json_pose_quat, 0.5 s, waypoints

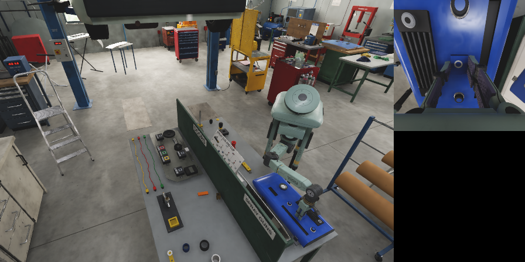R 794 185 94, 1 0 -100, 77 -64 0, 35. Base. Camera 1763 -102 1317, -72 -36 -59, -45 89 0
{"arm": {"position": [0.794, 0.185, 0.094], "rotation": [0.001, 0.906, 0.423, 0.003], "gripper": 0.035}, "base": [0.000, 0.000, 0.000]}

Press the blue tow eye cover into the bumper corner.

{"arm": {"rotation": [0.001, 0.906, 0.423, 0.004], "gripper": 0.052}}
